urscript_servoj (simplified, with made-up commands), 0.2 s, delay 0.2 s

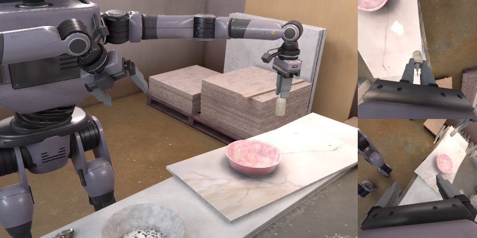R joints 99 14 -88 92 -62 59 -71, 384 99 1057, -16 62 -77, 61 67 41, 94. L joints 82 71 -75 43 -97 94 -139, 401 683 939, -2 -1 -100, -94 34 1, 20. Torso joints 367. Camera 1188 -315 1404, -74 53 -42, 58 81 1
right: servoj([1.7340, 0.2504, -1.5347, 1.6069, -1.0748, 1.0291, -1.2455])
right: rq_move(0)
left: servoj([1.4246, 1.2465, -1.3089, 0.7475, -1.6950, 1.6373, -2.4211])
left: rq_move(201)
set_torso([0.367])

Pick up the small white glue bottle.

right: servoj([1.7163, 0.2625, -1.5370, 1.6196, -1.0820, 0.9956, -1.2300])
left: servoj([1.4429, 1.2450, -1.3060, 0.7462, -1.7064, 1.6566, -2.4215])
left: rq_move(255)
